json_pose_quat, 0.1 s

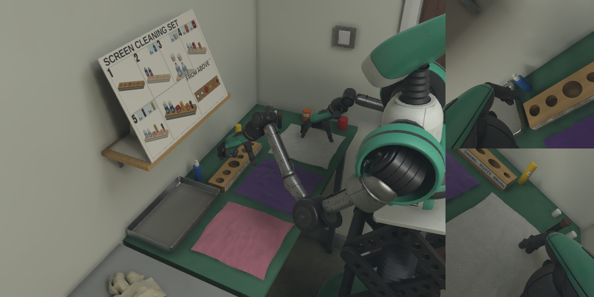R 358 -386 40, 0 0 -100, 100 0 0, 96, tips 15 -12 123, 24 105 124, 6 106 125, -10 40 66, -21 39 60. L 544 -1 144, 0 0 -100, -100 0 0, 96, tips 15 12 123, 24 -105 124, 6 -106 125, -10 -40 66, -21 -39 60. Base. Camera 44 1081 1029, 37 -73 -57, -90 -42 -5
{"right": {"position": [0.358, -0.386, 0.040], "rotation": [0.001, -0.707, -0.707, 0.001], "gripper": 0.096, "thumb": [0.015, -0.012, 0.123], "index": [0.024, 0.105, 0.124], "middle": [0.006, 0.106, 0.125], "ring": [-0.010, 0.040, 0.066], "little": [-0.021, 0.039, 0.060]}, "left": {"position": [0.544, -0.001, 0.144], "rotation": [0.001, 0.707, -0.707, -0.001], "gripper": 0.096, "thumb": [0.015, 0.012, 0.123], "index": [0.024, -0.105, 0.124], "middle": [0.006, -0.106, 0.125], "ring": [-0.010, -0.040, 0.066], "little": [-0.021, -0.039, 0.060]}, "base": [0.000, 0.000, 0.000]}

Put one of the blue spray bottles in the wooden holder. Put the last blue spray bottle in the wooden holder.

{"right": {"position": [0.357, -0.386, 0.040], "index": [0.024, 0.106, 0.124], "middle": [0.005, 0.106, 0.125]}, "left": {"position": [0.543, -0.002, 0.144], "index": [0.023, -0.106, 0.124], "ring": [-0.010, -0.041, 0.066]}, "base": [0.026, 0.005, -0.040]}
